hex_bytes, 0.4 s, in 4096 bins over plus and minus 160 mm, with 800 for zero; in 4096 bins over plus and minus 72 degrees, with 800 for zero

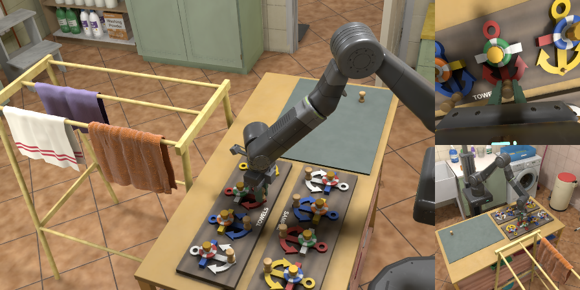R 12 1066 1030, 0 100 0, 56 0 83, 21. Base. Camera 1109, -7 64 77, 99 12 0

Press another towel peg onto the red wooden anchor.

8027FF7FC800800800ABC800800800
